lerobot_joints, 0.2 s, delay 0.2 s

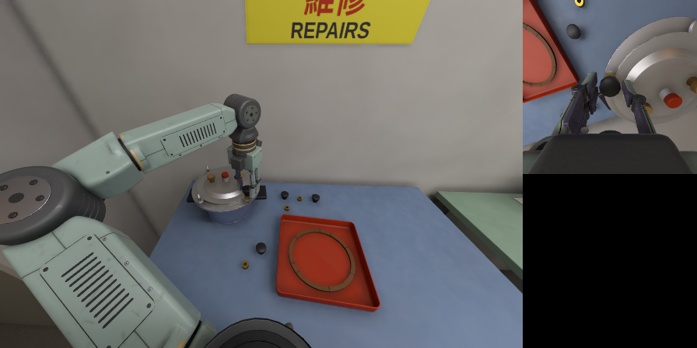R joints -62 112 76 108 65 95 -20, 665 23 180, 0 0 -100, 51 86 0, 41. Torso joints 619. Base. Camera 242 -4 561, 79 -4 -61, -5 -100 0
{"j1.pos": -62.0, "j2.pos": 111.8, "j3.pos": 76.4, "j4.pos": 108.3, "j5.pos": 64.9, "j6.pos": 95.2, "j7.pos": -19.6, "grip.pos": 34, "t1.pos": 618.6, "forward.pos": 0.0, "left.pos": 0.0, "turn_left.pos": 0.0}

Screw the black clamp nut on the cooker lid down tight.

{"j1.pos": -62.1, "j2.pos": 112.4, "j3.pos": 76.8, "j4.pos": 108.2, "j5.pos": 64.5, "j6.pos": 94.8, "j7.pos": -69.6, "grip.pos": 34, "t1.pos": 618.8, "forward.pos": -0.1, "left.pos": 0.0, "turn_left.pos": 0.0}
